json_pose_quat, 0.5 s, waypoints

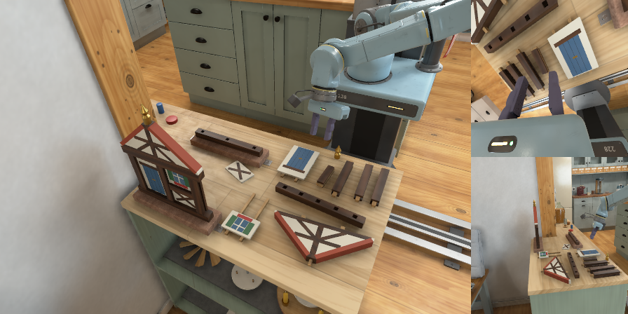R 521 -24 142, 39 1 -92, -31 -94 -14, 36. Base. Camera 1226 212 716, -60 -44 -67, -52 85 -9
{"arm": {"position": [0.521, -0.024, 0.142], "rotation": [0.040, -0.966, 0.166, -0.196], "gripper": 0.036}, "base": [0.000, 0.000, 0.000]}

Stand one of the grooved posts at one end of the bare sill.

{"arm": {"position": [0.558, 0.057, 0.046], "rotation": [-0.003, -0.930, -0.001, -0.367]}}
